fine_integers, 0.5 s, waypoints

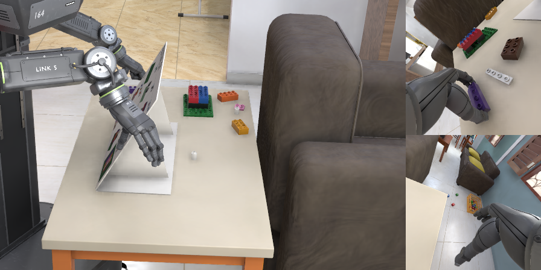R 520 -227 242, 0 0 -100, 100 0 0, 81, tips 13 -10 103, 18 89 104, 3 90 105, -11 90 102, -24 88 86. L 30 487 16, 0 0 -100, -85 -53 0, 62, tips 13 -2 104, 20 -76 105, 5 -76 105, -8 -34 56, -18 -33 50. Base. Camera 1198 -1279 923, -40 80 -45, 88 47 5
51968,-22740,24179,-22198,-22205,8,8060,1253,-1035,10329,1775,8899,10427,331,8962,10528,-1055,8990,10218,-2366,8784,8576,2951,48679,1572,-27478,15205,-43,6180,1261,-182,10424,1995,-7622,10515,494,-7623,10493,-830,-3408,5581,-1813,-3288,5025,0,0,0

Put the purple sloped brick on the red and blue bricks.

51965,-22740,24175,-22202,-22209,5,8060,1252,-1034,10329,1776,8898,10428,330,8961,10529,-1056,8989,10218,-2367,8784,8577,3111,48752,1676,-27488,15188,-18,4384,1362,-1983,10373,1919,-6639,10573,501,-6646,10418,-824,-3403,5136,-1701,-3291,4639,5,1,0
